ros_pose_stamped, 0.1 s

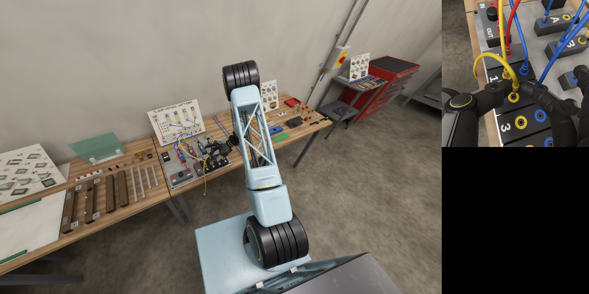R 658 53 975, 10 70 -71, 99 -15 0, 6, tips 0 -16 175, 30 95 176, 0 14 177, -30 94 177. Base. Head -17 49. Camera 15 180 1835, 63 -20 -75, -30 -96 0
pose: {position: {x: 0.6581, y: 0.0528, z: 0.9753}, orientation: {x: -0.701, y: -0.602, z: -0.288, w: 0.250}}
gripper: {position: 0.0061}
thumb: {thumb_x: 0.0000, thumb_y: -0.0155, thumb_z: 0.1748}
index: {index_x: 0.0303, index_y: 0.0946, index_z: 0.1765}
middle: {middle_x: 0.0000, middle_y: 0.0139, middle_z: 0.1772}
ring: {ring_x: -0.0303, ring_y: 0.0942, ring_z: 0.1767}
base: {forward: 0.0000, left: 0.0000, turn_left: 0.000}
head: {pan: -0.301, tilt: 0.850}

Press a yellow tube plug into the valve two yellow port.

pose: {position: {x: 0.6564, y: 0.0472, z: 0.9603}, orientation: {x: -0.699, y: -0.599, z: -0.293, w: 0.258}}
gripper: {position: 0.0000}
thumb: {thumb_x: 0.0000, thumb_y: 0.0054, thumb_z: 0.1646}
middle: {middle_x: 0.0000, middle_y: -0.0211, middle_z: 0.1572}
head: {pan: -0.298, tilt: 0.850}
